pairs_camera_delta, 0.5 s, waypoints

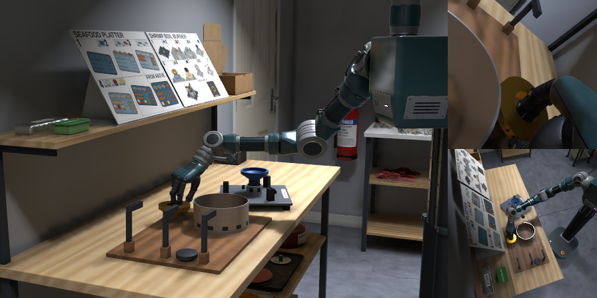R -130 173 1781, -22 97 12, -63 -5 -77, 21, tips 14 32 124, 24 67 126, 7 68 126, -10 42 56, -22 42 51. Base. Camera 1390, 0 -98 -19

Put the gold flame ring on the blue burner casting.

position x=+34 y=-86 z=+10 rotation rx=-0.1 ry=+8.0 rz=+1.8 grip=-15 thumb thumb_x=+6 thumb_y=+33 thumb_z=-15 index index_x=-3 index_y=-21 index_z=-7 middle middle_x=-1 middle_y=-19 middle_z=-9 ring ring_x=+0 ring_y=+0 ring_z=+0 little little_x=+0 little_y=+0 little_z=+0 | base forward=+0 left=+0 turn_left=+0.0
